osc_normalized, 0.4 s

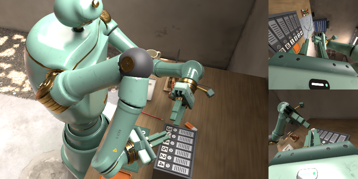R 453 -280 257, 75 63 -17, 61 -77 -16, 6. L 485 -217 273, -24 -93 -29, -41 -18 89, 30. Camera 421 -656 882, -12 67 -73, 98 17 0

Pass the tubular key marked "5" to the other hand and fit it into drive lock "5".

[0.000, 0.000, 0.000, 0.000, 0.000, 0.000, 1.00, -0.030, -0.168, -0.045, 0.014, 0.003, -0.001, 0.74]
